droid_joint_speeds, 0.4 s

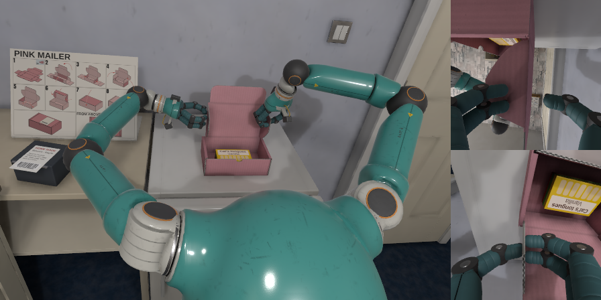R joints 151 75 -93 111 -80 79 148, 546 -152 147, 40 6 -91, -15 99 0, 0, tips 0 -11 129, 12 5 130, -12 4 130. L joints 105 58 -56 67 -23 73 13, 597 42 147, -21 -96 -21, 98 -21 0, 44, tips 0 31 129, 12 -30 130, -12 -29 130. Torso joints 322. Base. Camera -294 237 627, 80 -25 -55, -22 -97 11

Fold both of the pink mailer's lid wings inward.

[0.00, 0.00, 0.00, 0.00, 0.00, 0.00, 0.00, 1.00, 0.000, 0.000, 0.000, 0.000, 0.000, 0.000, 0.000, 0.000, 0.000, 0.01, -0.04, 0.00, -0.01, 0.00, 0.01, -0.01, 0.67, 0.000, -0.009, -0.001, 0.000, 0.005, 0.000, 0.000, 0.000, 0.000, 0.000, 0.000, 0.000, 0.000]
